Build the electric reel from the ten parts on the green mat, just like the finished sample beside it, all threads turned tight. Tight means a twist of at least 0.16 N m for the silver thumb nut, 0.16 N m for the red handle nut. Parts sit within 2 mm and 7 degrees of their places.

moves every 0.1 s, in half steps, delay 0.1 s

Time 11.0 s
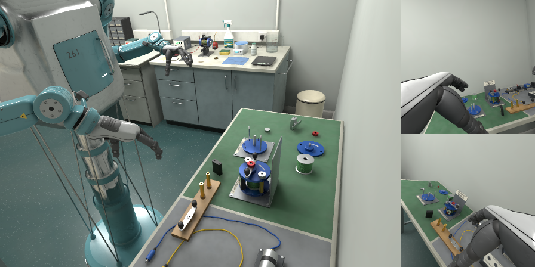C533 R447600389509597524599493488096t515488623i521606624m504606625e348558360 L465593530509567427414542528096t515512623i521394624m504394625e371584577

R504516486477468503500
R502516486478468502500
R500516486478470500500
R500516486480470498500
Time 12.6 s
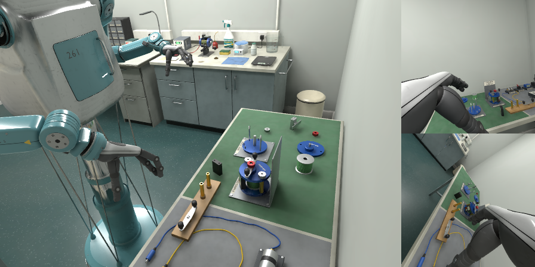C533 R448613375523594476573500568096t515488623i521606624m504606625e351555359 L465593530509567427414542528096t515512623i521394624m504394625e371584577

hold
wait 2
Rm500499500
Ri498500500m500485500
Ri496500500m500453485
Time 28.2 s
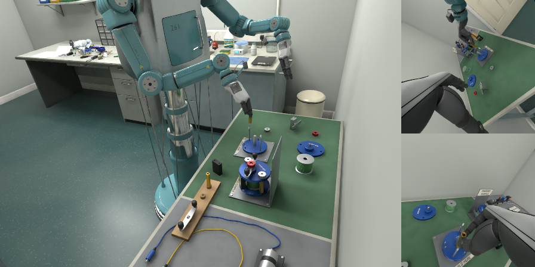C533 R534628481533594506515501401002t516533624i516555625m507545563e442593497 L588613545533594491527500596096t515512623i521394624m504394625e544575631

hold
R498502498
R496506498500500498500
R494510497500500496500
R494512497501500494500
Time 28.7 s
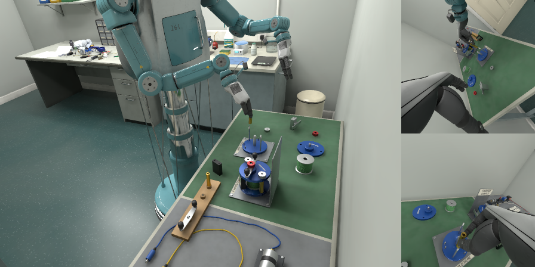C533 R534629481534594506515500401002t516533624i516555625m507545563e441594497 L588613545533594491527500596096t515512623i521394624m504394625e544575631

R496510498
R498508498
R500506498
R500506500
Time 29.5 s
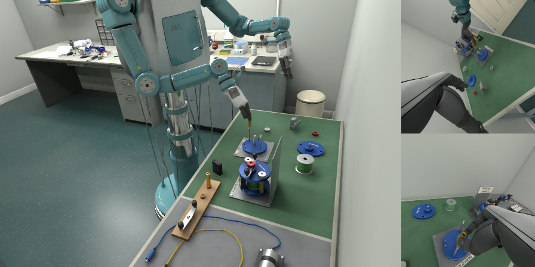C533 R533632480536593506515500401002t516533624i516555625m507545563e439594497 L588613545533594491527500596096t515512623i521394624m504394625e544575631

R500506500
R500508500
R500510500
R500512500
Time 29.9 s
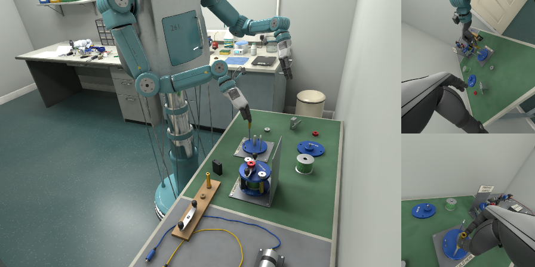C533 R533633480536593506515500401002t516533624i516555625m507545563e438594497 L588613545533594491527500596096t515512623i521394624m504394625e544575631

R500512500
R500512500
R500512500
R500510500
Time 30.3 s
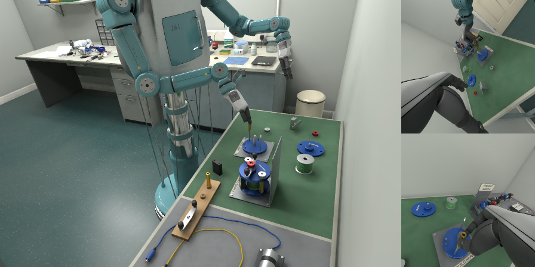C533 R533636480536593506515500401002t516533624i516555625m507545563e438594497 L588613545533594491527500596096t515512623i521394624m504394625e544575631

R500510500
R500512500
R500512500
R500512500
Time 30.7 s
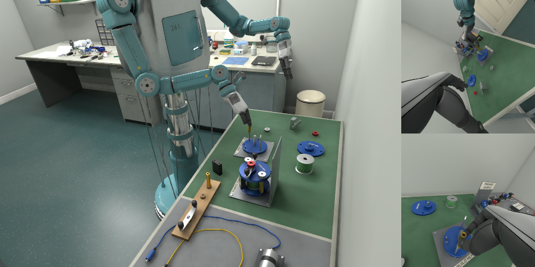C533 R533638481536593506515500401002t516533624i516555625m507545563e438595498 L588613545533594491527500596096t515512623i521394624m504394625e544575631

R500510500
R500510498
R500512498
R500512500
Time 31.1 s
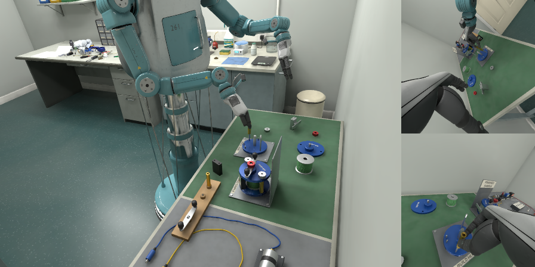C533 R533641481536593506515500401002t515533624i516555625m507545563e438595498 L588613545533594491527500596096t515512623i521394624m504394625e544575631

R500512500
R500512500
R500512500
R500510500
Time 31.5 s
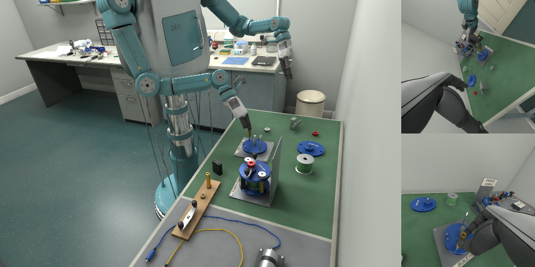C533 R533643481536593506515500401002t515533624i516555625m507545563e438595498 L588613545533594491527500596096t515512623i521394624m504394625e544575631

R500510500
R500510500e501498494
R500512500
R500512498
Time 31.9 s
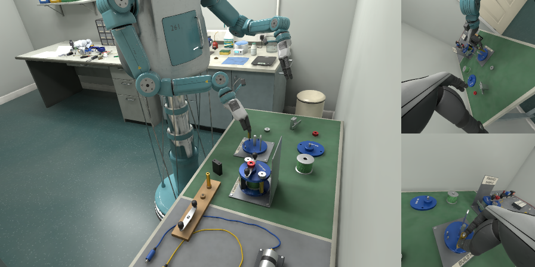C533 R533646481536593506515500401002t515533624i516555625m507545563e438595498 L588613545533594491527500596096t515512623i521394624m504394625e544575631

R500512500
R500510500
R500510500
R502508500
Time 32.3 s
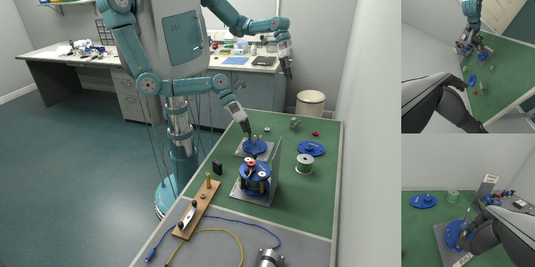C533 R533648481536593506515500401002t515533624i516555625m507545563e439594498 L588613545533594491527500596096t515512623i521394624m504394625e544575631

R502508500
R500506498
R500504498
hold
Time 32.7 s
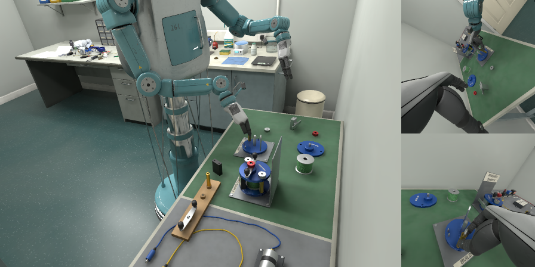C533 R533649481536593506516500401002t515533624i516555625m507545563e439594498 L588613545533594491527500596096t515512623i521394624m504394625e544575631

R500500500
hold
Rt502512496i501491497
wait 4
R500502498
R500506496502500500500
R501506494504500500500
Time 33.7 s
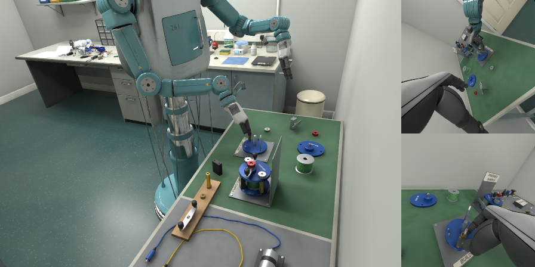C533 R533649481536593506516501401002t516533624i516555625m507545563e439594498 L588613545533594491527500596096t515512623i521394624m504394625e544575631

R500508496t502511497
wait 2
Rt502511497
R500502498t501505499i501496499
R500500498t500500499i500501500
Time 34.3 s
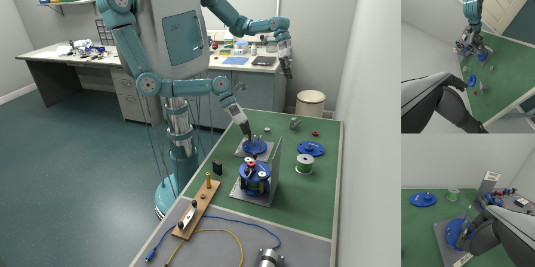C533 R533650480536593508516502401002t516532624i516554625m507545563e439594498 L588613545533594491527500596096t515512623i521394624m504394625e544575631

R502496498t500499500
R502490498t500499500i499502500
R500480500t500499500i499503500
R500474500t500498500i499504500
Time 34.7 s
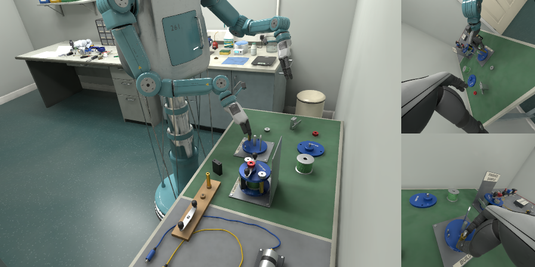C533 R533648480536593508515502401006t515529624i516555625m507545563e439594498 L588613545533594491527500596096t515512623i521394624m504394625e544575631

R500470500t500496500i499508500m500500503
R500470500t500497500m500499507
R500476500t501500500i499506501m500499504
R500484500t500502500m500499506
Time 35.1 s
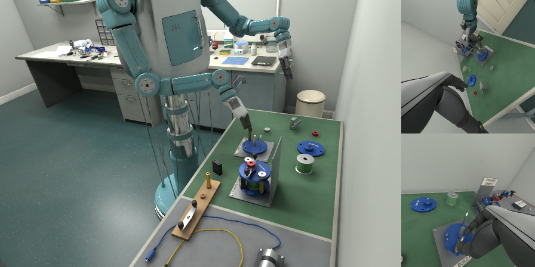C533 R533642480536593508515502401013t515526624i515563625m507544568e438594498 L588613545533594491527500596096t515512623i521394624m504394625e544575631

R500492500m500499505
Rm500500505
R500500500
hold
hold
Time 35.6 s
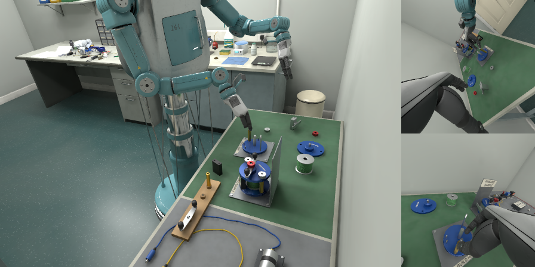C533 R533640480536593508515502401012t515528624i515565626m507544574e438594497 L588613545533594491527500596096t515512623i521394624m504394625e544575631

Li499500500m500507500
Li497500500m500533494
Li495500500m501555473
Li495500500m502550457
Lm502527461
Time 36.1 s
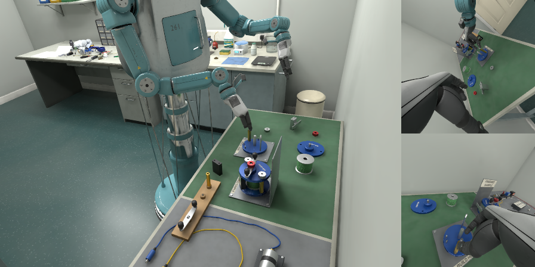C533 R533640480536593508515502401012t515528624i515565626m507544574e438594497 L588613545533594491527500596079t515512623i517395624m504441609e544575631

hold
Lm500503492
Lm500500495
Lm500500496
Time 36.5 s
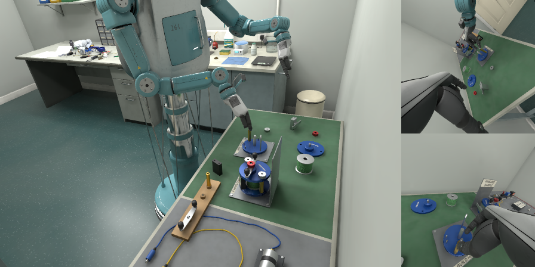C533 R533640480536593508515502401012t515528624i515565626m507544574e438594497 L588613545533594491527500596072t515512623i515395624m506457578e544575631

hold
hold
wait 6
R500486500500496502500 L501506490501492506500t500499500i500504501
R498472498500490504500 L504514478503482512500t500494502i500512502
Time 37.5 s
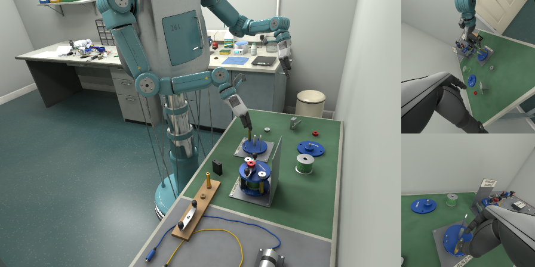C533 R533640480536593508516502401012t515528624i515565626m507544574e438594497 L588613545533594491526500597072t515512623i515395624m506457574e544575631

R495464489497480506500 L508520469504474517500t500488501i500517501
R490460483497472510500e487490454 L508524463504472517500t500485501
R485460476496466514500e484486444 L506526462502470518500i500504500
R479464473494464513500e482484442 L506524464500470520500t500497500i500505500
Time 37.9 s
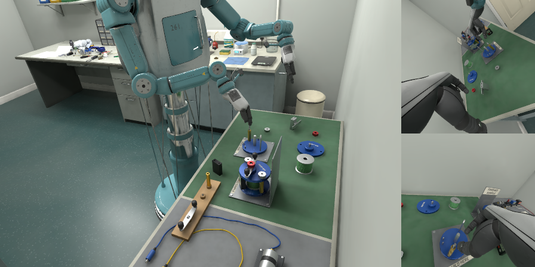C533 R531632478529595511531502405012t515528624i515565626m507544574e436593492 L589618538522598499508500600049t515498625i515412625m506457574e545578623

R477468469494464513500 L508524465500470520500t500486500i501517499m500500497
R476470467493464511500 L510524465498470518500t500497500i500503500m500500499
R474472465493464511500 L508526465498470518500t500500499i500494500m500500501
R472476467493464511500 L508526467496470520500
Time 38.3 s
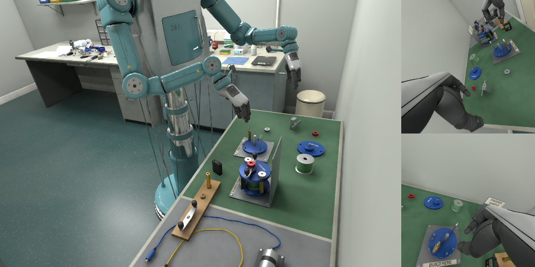C533 R526626471517598512555501417012t515528624i515565626m507544574e432590480 L591623531507600501485500599037t515490625i516420625m506457573e544581613

R472478465491464511500 L508526467494470519500m500500501
R472480465491466511500 L508528467494470517500t500501500
R472480465491466509500 L508526467494470517500
R470482464489464509500 L508526469492470517500
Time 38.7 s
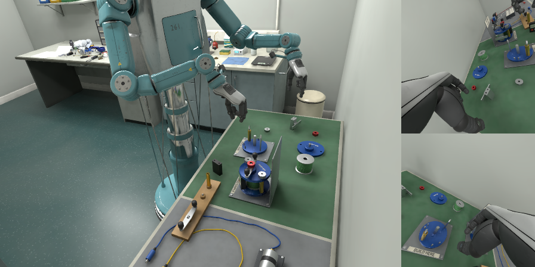C533 R519621464506599508575501434012t515528624i515565626m507544574e426584469 L592629524493600497464500593045t515494624i515412625m506457574e543583604

R470482464489464507500 L507528471490468517500
R470482466489464507500 L507530471490468515500
R470482466487464507500 L507530471490470515500
R468484464487464507500 L507530473488472515500
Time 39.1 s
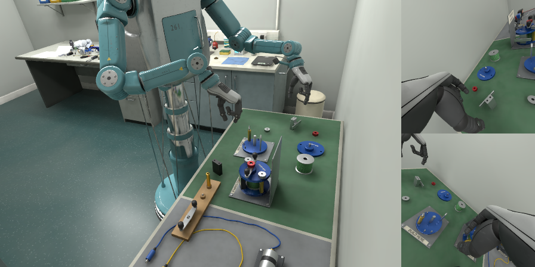C533 R513617456500600500590501456012t515528624i515565626m507544574e419577460 L593635517482598488444500583045t515494624i515412625m506457574e540584596

R468484464487464505500 L506528481491476511500
R468484466488466503500 L503522488493480509500
R468484466486466502500 L503514494493488505500
R468484464486464502500 L500508498496494502500
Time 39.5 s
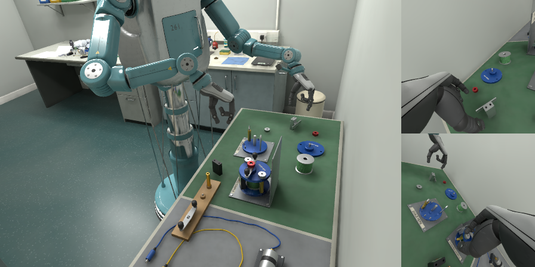C533 R505614448498599490598500481012t515528624i515565626m507544574e411570453 L594640513476595478431500572045t515494624i515412625m506457574e538585591

R468486464486464500500 L500504500
R466490464486464500500
R464492464486464500500
R464492464486464498500
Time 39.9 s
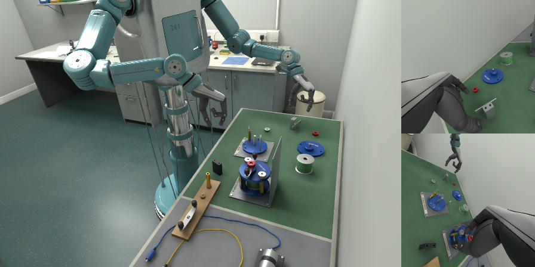C533 R499611440501598479600500507012t515528624i515565626m507544574e403561449 L594641512476594476430500571045t515494624i515412625m506457574e538585591

R466496464486464496500 L500500500
R466502464488466497500
R473514471488470497500
R482522480490474497500
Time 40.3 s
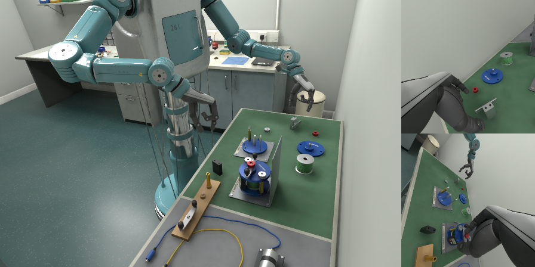C533 R492611432510595471595500532012t515528624i515565626m507544574e396553447 L594641512476594476430500571045t515494624i515412625m506457574e538585591

R491516491
R496506498498494500500
hold
R500500500
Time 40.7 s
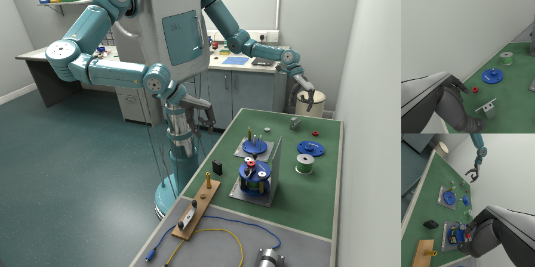C533 R490613430514594469591500541012t515528624i515565626m507544574e394552447 L594641512476594476430500571045t515494624i515412625m506457574e538585591

L498502498t500497500i500503500
L493508493t500491500i500509500
L485516486t500488500i500513500
L476528479t500488500i500512500e495502489
L471538475t500490500i500512500e495500487
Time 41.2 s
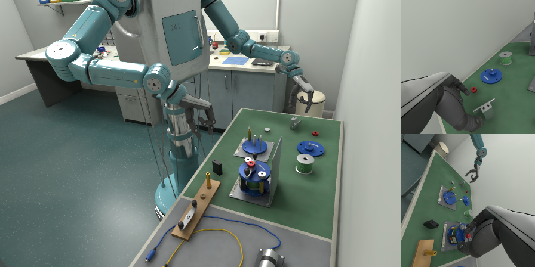C533 R490613430514594469591500541012t515528624i515565626m507544574e394552447 L592643511476594476430500571033t515487624i515421625m506457574e537586590

L478540479500498500500t500492500i500512500
L487538488t500492500i500512500
L493528495t500491500
L496518498t500490500i500506500
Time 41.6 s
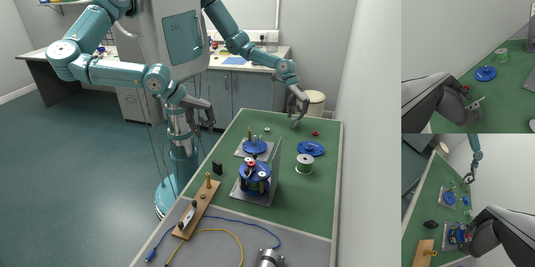C533 R490613430514594469591500541012t515528624i515565626m507544574e394552447 L588651507476594476429500571015t515476624i515435626m506457574e536586586

L498510498t500499499i500503499
L500506498t500496499i501508498m500500498
Lt501491497i502513496m500500497
Lt501487496i502513495m500500497
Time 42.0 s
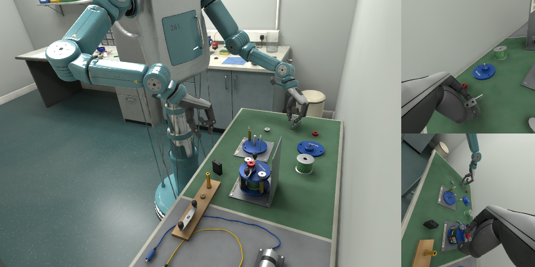C533 R490613430514594469591500541012t515528624i515565626m507544574e394552447 L587654506477594476429500571006t515470624i516442625m506457574e536585585

Li502512496m500500497
Lt501487496m500500497
Lm500500497
Lm500500497
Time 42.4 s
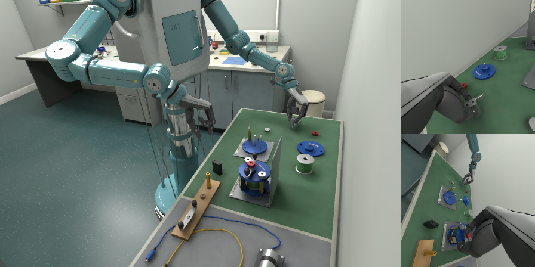C533 R490613430514594469591500541012t515528624i515565626m507544574e394552447 L587654506477594476429500571004t515469624i516443625m506456570e536585585

hold
Lm500500497
L500500502
L500490500500504502500m500500497
L500476500500508500500
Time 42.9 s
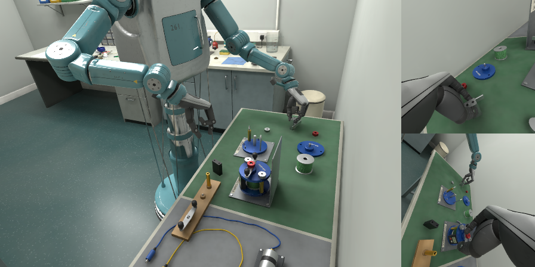C533 R490613430514594469591500541012t515528624i515565626m507544574e394552447 L587654506477594476429500571004t515469624i516443625m506456566e536585585

L502468500500518500500
L500468502500528500500t502487497m500499498
L498466502500536500500
L495466506500538500500
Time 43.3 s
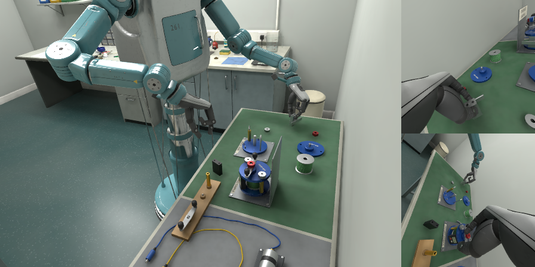C533 R490613430514594469591500541012t515528624i515565626m507544574e394552447 L587648507473594479438500579005t515469624i516443625m506456564e539584586

L495466509500538500500
L492470513500538502500
L490470513500540502500
L490472515500540500500
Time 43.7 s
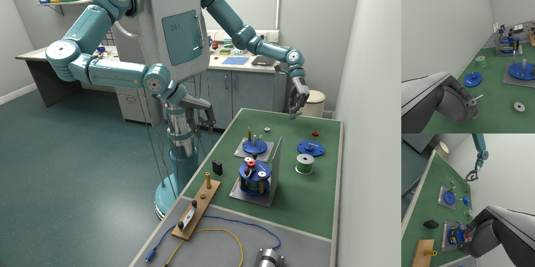C533 R490613430514594469591500541012t515528624i515565626m507544574e394552447 L586641509469594488463500593005t515469624i516443625m506455563e544579586

L488476519500538500500
L485478522500538500500
L485480522500538502500
L485482522500538502500
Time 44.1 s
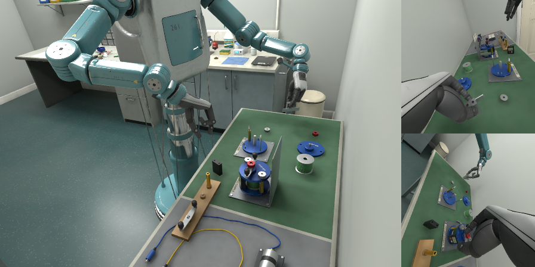C533 R490613430514594469591500541012t515528624i515565626m507544574e394552447 L583636513467594497491500600005t515469624i516443625m506455563e548576585

L483484524500538500500
L483486526500538500500
L483486526502538500500
L483488524502538500500
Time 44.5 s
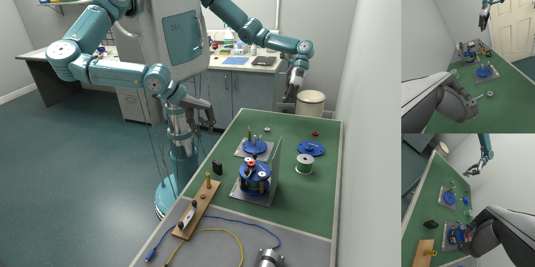C533 R490613430514594469591500541012t515528624i515565626m507544574e394552447 L580633519467594506519500598005t515469624i516443625m506455563e551572584

L483490526500540500500
L481492526500540502500
L481492526500538502500
L481492526500538500500
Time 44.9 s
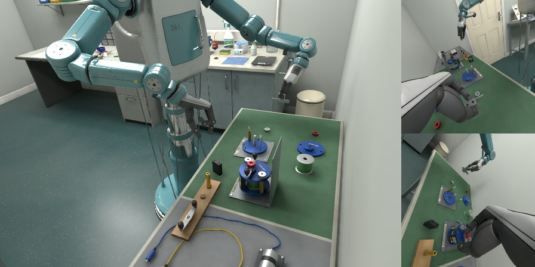C533 R490613430514594469591500541012t515528624i515565626m507544574e394552447 L576631525470594515546500589005t515469624i516443625m506455563e553569582

L481494528502538500500
L481494528502538500500
L479496528500538500500
L481496528500538500500
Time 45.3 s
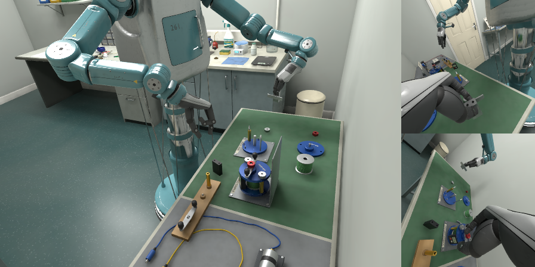C533 R490613430514594469591500541012t515528624i515565626m507544574e394552447 L572629531476594523569500572005t515469624i516443625m506455563e553568581

L481496528500538502500
L481496528500538502500
L479496530500538500500
L481496530502538500500e502504516
